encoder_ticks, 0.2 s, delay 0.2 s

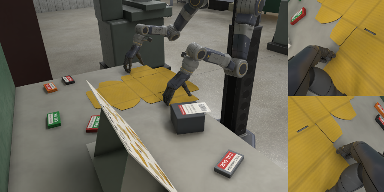R joints 57 42 -70 89 39 -74 1, 518 -249 823, -14 -4 -99, 95 28 -15, 96, tips 15 -12 123, 21 105 124, 4 108 125, -13 107 122, -28 104 102. L joints 23 21 -14 93 15 -88 -19, 501 249 824, -16 4 -99, -96 22 16, 96, tips 15 12 123, 21 -105 124, 4 -106 125, -13 -107 122, -28 -104 102. Torso joints 573. Base. Camera 1036 1144 1380, -33 -82 -46, -91 40 -6
2700,2525,1248,3064,2497,1207,2058,96,15,-12,123,21,105,124,4,108,125,-13,107,122,-28,104,102,2306,2292,1887,3108,2217,1050,1837,96,15,12,123,21,-105,124,4,-106,125,-13,-107,122,-28,-104,102,573,0,0,2048

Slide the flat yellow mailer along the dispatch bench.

2703,2524,1244,3065,2503,1191,2054,96,15,-12,123,21,106,125,4,101,126,-13,107,122,-28,104,102,2307,2287,1887,3111,2214,1037,1837,96,15,12,123,21,-106,124,4,-101,126,-13,-107,122,-28,-104,102,573,0,0,2048
